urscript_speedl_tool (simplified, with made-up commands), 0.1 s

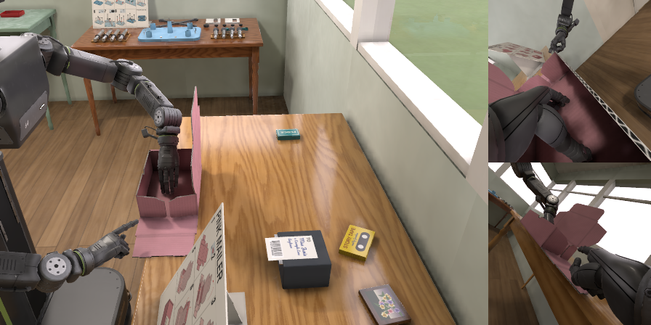R -316 783 824, 39 78 48, 55 -62 56, 0, tips 22 70 73, 22 119 84, 4 34 54, -9 32 49, -20 31 46. L -253 774 1125, 0 100 -2, -5 2 100, 81, tips 13 7 103, 18 -88 105, 3 -90 105, -10 -90 102, -23 -88 85. Base. Camera 1567, 0 53 85, 100 1 0

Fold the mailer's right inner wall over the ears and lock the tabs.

right: speedl(in_tool([0.050, -0.103, -0.012, -0.39, -0.23, 0.55]), a=5)
right: rq_move(255)
right: set_thumb([0.000, 0.000, 0.000])
right: set_index([0.000, 0.000, 0.000])
right: set_middle([0.000, 0.000, 0.000])
right: set_ring([0.000, 0.000, 0.000])
right: set_little([0.000, 0.000, 0.000])
left: speedl(in_tool([0.000, 0.000, 0.000, 0.00, 0.00, 0.00]), a=5)
left: rq_move(0)
left: set_thumb([0.000, 0.000, 0.000])
left: set_index([0.000, 0.000, 0.000])
left: set_middle([0.000, 0.000, 0.000])
left: set_ring([0.000, 0.000, 0.000])
left: set_little([0.000, 0.000, 0.000])
set_base([0.000, 0.000, 0.00])
